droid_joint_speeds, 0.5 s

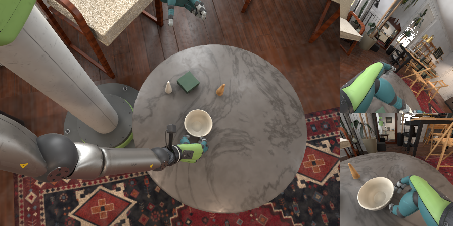R joints 20 7 -50 27 -13 13 86, 480 -72 50, 3 57 -82, 100 -6 0, 38, tips 15 20 124, 23 73 125, 6 73 125, -10 40 66, -21 39 60. L joints -27 32 -9 81 -3 37 108, 367 281 280, 49 -86 -16, -87 -49 -4, 96, tips 15 12 123, 21 -106 124, 4 -106 125, -13 -107 122, -28 -104 102. Camera 420 -251 930, -6 28 -96, 98 21 0

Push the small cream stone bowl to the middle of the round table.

[0.04, -0.04, -0.25, 0.04, -0.07, -0.04, 0.07, 0.61, 0.000, 0.000, 0.000, 0.000, 0.000, 0.000, 0.000, 0.000, 0.000, 0.000, 0.000, 0.000, 0.000, 0.000, 0.000, 0.00, 0.00, 0.00, 0.00, 0.00, 0.00, 0.00, 0.00, 0.000, 0.000, 0.000, 0.000, 0.000, 0.000, 0.000, 0.000, 0.000, 0.000, 0.000, 0.000, 0.000, 0.000, 0.000]
